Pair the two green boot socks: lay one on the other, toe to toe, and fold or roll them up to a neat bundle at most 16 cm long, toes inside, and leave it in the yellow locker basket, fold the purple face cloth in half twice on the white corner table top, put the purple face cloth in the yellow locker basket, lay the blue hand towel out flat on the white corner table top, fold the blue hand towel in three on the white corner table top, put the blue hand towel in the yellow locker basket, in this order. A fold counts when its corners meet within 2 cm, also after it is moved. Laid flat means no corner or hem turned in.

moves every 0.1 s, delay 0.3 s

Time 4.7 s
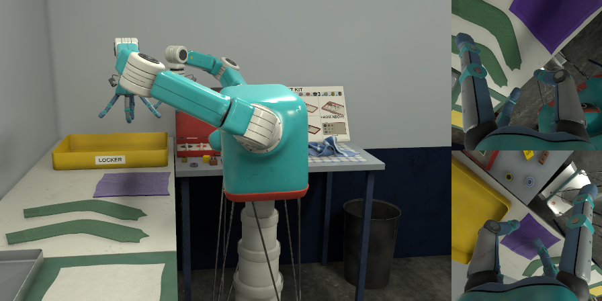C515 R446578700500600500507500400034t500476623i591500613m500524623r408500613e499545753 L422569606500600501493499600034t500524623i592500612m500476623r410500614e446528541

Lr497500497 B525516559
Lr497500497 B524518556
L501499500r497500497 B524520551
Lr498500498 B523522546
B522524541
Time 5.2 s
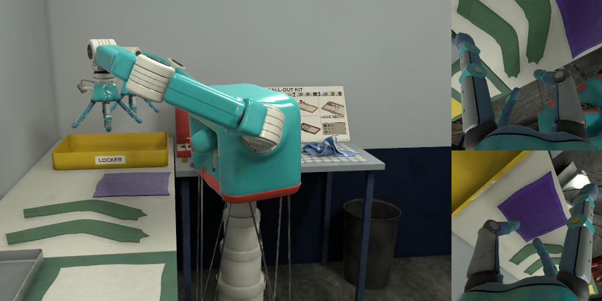C515 R407578673500600500536500407034t500476623i592500612m500524623r408500612e442545738 L412569575500600501464499593034t500524623i592500612m500476623r407500611e455528520

B521526534
Lr498500498 B520527525
R501499500 Lr498500498 B517528516
Lr498500498 B513530506
B509531495
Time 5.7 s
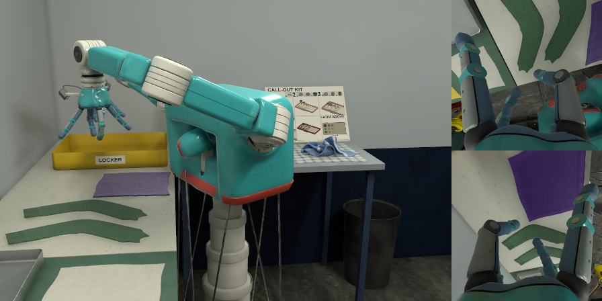C515 R384578645499600500556501417034t500476623i592500612m500524623r408500612e401545715 L411569551500600501444499583034t500524623i592500612m500476623r408500613e466528506

R502498503 L502498503
Lr496500497
hold
hold
Lr497500497
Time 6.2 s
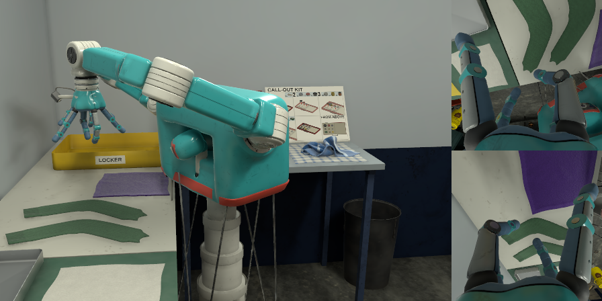C515 R380578639499600500559501419034t500476623i592500612m500524623r408500612e392545707 L409569546500600501441499581034t500524623i592500612m500476623r410500614e467528502

Lr497500497
Lr497500497
Lr498500498
hold
hold
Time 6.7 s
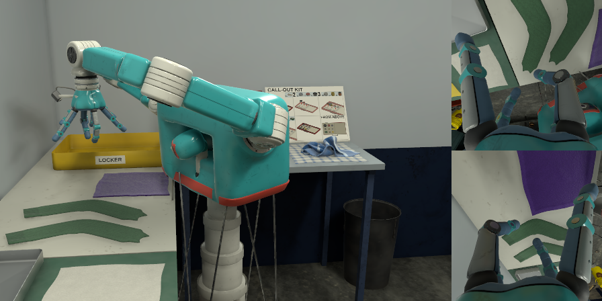C515 R380578639499600500559501419034t500476623i592500612m500524623r408500612e392545707 L409569546500600501441499581034t500524623i592500612m500476623r407500612e467528502

R498500497 L502500504r496500496 B500500500
R494502492500499500500t500504500m500496500 L504503509500502500500t500504500m500495500
R491508486500492500500m500495500e480517485 L506509513500515500500t500507500m500492500
R487514481500486500500t500504500e481514483 L506517515500529500500t500507500
R485518479500482500500t500507497i503500497m500489495r497500497e483511482 L505523515500537500500
